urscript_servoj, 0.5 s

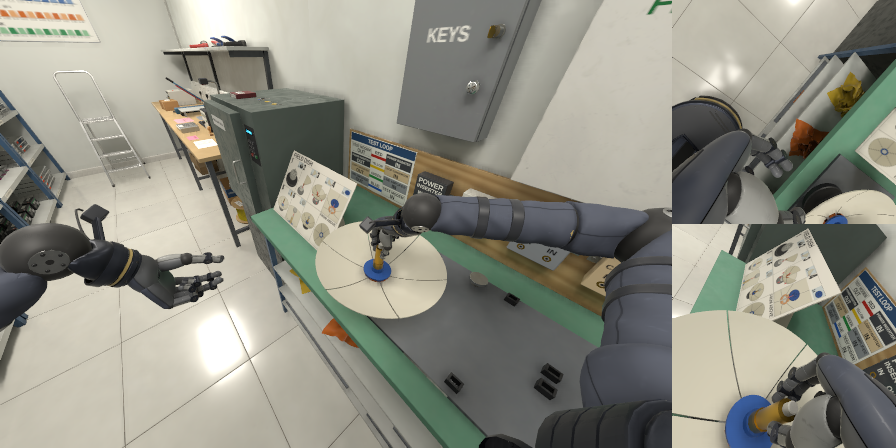R joints 99 67 -104 120 57 -65 66, 524 -276 1035, 0 0 -100, 100 -6 0, 17, tips 15 30 124, 24 62 125, 6 62 126, -10 40 64, -21 39 58. L joints 63 56 -52 117 -90 75 -25, 505 121 1112, 24 -92 -31, -6 -33 94, 41, tips 15 -19 125, 23 -75 126, 7 -75 125, -10 -40 66, -21 -39 60. Torso joints 744. Base. Camera 133 -26 1469, 76 -24 -61, -30 -95 0
servoj([1.7288, 1.1612, -1.8076, 2.0987, 0.9902, -1.1382, 1.1541]) # right
rq_move(210) # right
set_thumb([0.015, 0.030, 0.124]) # right
set_index([0.024, 0.062, 0.125]) # right
set_middle([0.006, 0.062, 0.126]) # right
set_ring([-0.010, 0.040, 0.064]) # right
set_little([-0.021, 0.039, 0.058]) # right
servoj([1.0966, 0.9744, -0.9047, 2.0407, -1.5718, 1.3077, -0.4388]) # left
rq_move(145) # left
set_thumb([0.015, -0.019, 0.125]) # left
set_index([0.023, -0.075, 0.126]) # left
set_middle([0.007, -0.075, 0.125]) # left
set_ring([-0.010, -0.040, 0.066]) # left
set_little([-0.021, -0.039, 0.060]) # left
set_torso([0.744])
set_base([0.000, 0.000, 0.0000])

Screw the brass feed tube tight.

servoj([1.7107, 1.0867, -1.7849, 2.1153, 0.9301, -1.3505, 1.4709]) # right
rq_move(252) # right
set_thumb([0.019, 0.060, 0.112]) # right
set_index([0.022, 0.047, 0.120]) # right
set_middle([0.005, 0.047, 0.118]) # right
set_ring([-0.010, 0.040, 0.058]) # right
set_little([-0.021, 0.040, 0.053]) # right
servoj([1.0972, 0.9745, -0.9047, 2.0431, -1.5726, 1.3080, -0.4364]) # left
set_thumb([0.015, -0.018, 0.125]) # left
set_ring([-0.010, -0.041, 0.066]) # left
set_little([-0.021, -0.039, 0.059]) # left
set_base([0.000, 0.000, 0.0002])
